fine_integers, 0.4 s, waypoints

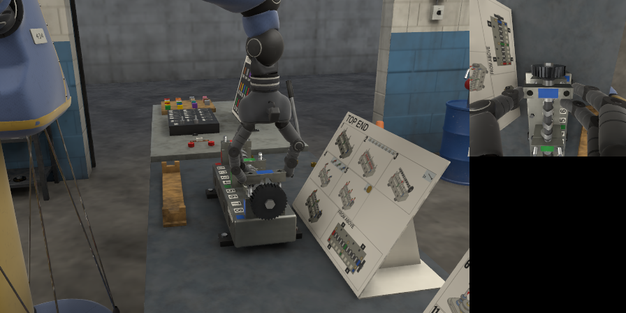R 720 -475 191, 1 1 -100, -100 -1 -1, 75, tips 0 -53 177, 15 53 178, -15 35 177. Base. Camera 561 -1335 513, 10 94 -31, 99 -11 -2
71992,-47503,19109,-22240,22049,36,7477,0,-5343,17678,1517,5303,17819,-1517,3465,17717,0,0,0

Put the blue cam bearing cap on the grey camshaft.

71960,-47508,18147,-22240,22042,18,5910,0,-4273,17591,1517,3696,17663,-1517,3444,17691,4,3,-1
